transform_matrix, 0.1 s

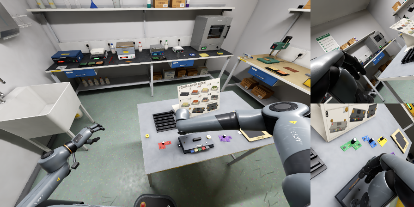R 522 -186 93, -18 13 -98, 46 -87 -19, 46, tips 16 15 123, 26 78 124, 6 78 124, -13 40 66. L 438 361 171, 58 -27 -77, -69 32 -64, 46, tips 17 -15 123, 26 -78 125, 6 -78 125, -13 -40 67. Base. Head 3 45. Camera 132 4 751, 71 3 -70, 5 -100 0
right matrix: 0.871 0.459 -0.175 0.522 0.482 -0.867 0.126 -0.186 -0.094 -0.194 -0.976 0.093; gripper: 0.046; thumb: 0.016 0.015 0.123; index: 0.026 0.078 0.124; middle: 0.006 0.078 0.124; ring: -0.013 0.040 0.066
left matrix: -0.419 -0.695 0.585 0.438 -0.908 0.322 -0.268 0.361 -0.002 -0.643 -0.766 0.171; gripper: 0.046; thumb: 0.017 -0.015 0.123; index: 0.026 -0.078 0.125; middle: 0.006 -0.078 0.125; ring: -0.013 -0.040 0.067
base: 0.000 0.000 0.000
head: 0.047 0.779

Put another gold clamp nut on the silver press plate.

right matrix: 0.685 0.698 -0.209 0.523 0.723 -0.685 0.084 -0.123 -0.084 -0.208 -0.974 0.090; gripper: 0.047; ring: -0.013 0.041 0.066
left ring: -0.013 -0.041 0.066
head: 0.045 0.779
